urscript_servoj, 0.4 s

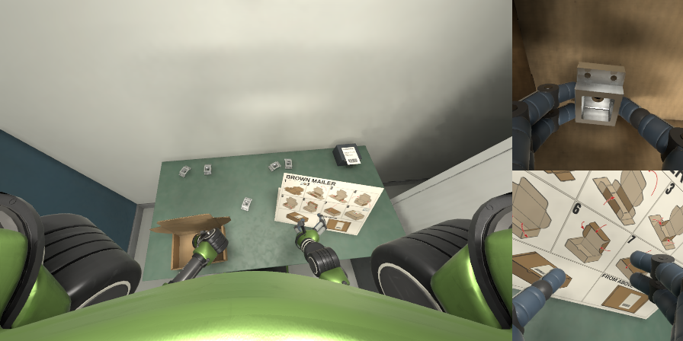R joints -17 -53 124 5 -34 72, 282 -238 179, 76 -38 -53, 2 -80 60, 62, tips 0 -40 145, 12 39 146, -12 39 147. L joints -32 -34 102 -37 -89 -36, 229 230 29, 24 4 -97, -16 99 0, 33, tips 0 25 144, 12 -25 147, -12 -25 146. Torso joints 819. Base. Head 0 62. Camera 94 0 986, 47 0 -88, 0 -100 0
servoj([-0.3008, -0.9228, 2.1712, 0.0878, -0.5950, 1.2485]) # right
rq_move(131) # right
set_thumb([0.000, -0.040, 0.145]) # right
set_index([0.012, 0.039, 0.146]) # right
set_middle([-0.012, 0.039, 0.147]) # right
servoj([-0.5670, -0.5870, 1.7769, -0.6444, -1.5608, -0.6211]) # left
rq_move(187) # left
set_thumb([0.000, 0.025, 0.144]) # left
set_index([0.012, -0.025, 0.147]) # left
set_middle([-0.012, -0.025, 0.146]) # left
set_torso([0.819])
set_base([0.000, 0.000, 0.0000])
set_head([0.0005, 1.0817])

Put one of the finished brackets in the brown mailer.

rq_move(130) # right
servoj([-0.5646, -0.5790, 1.7519, -0.6455, -1.5462, -0.6130]) # left
rq_move(175) # left
set_thumb([0.000, 0.029, 0.145]) # left
set_index([0.012, -0.029, 0.147]) # left
set_middle([-0.012, -0.029, 0.146]) # left
